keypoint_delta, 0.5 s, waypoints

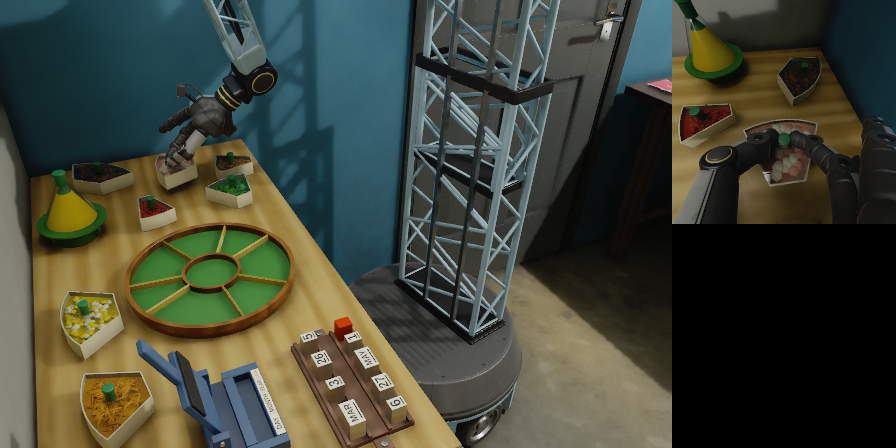R -381 625 1215, -72 67 -16, -22 0 98, 10, tips 0 -18 175, 30 108 170, 0 16 177, -30 108 170. Camera 1525, 0 56 83, 100 0 0

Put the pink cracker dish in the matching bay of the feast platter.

R529453399488499578508499558t500520491i500499500m500468484r500499500
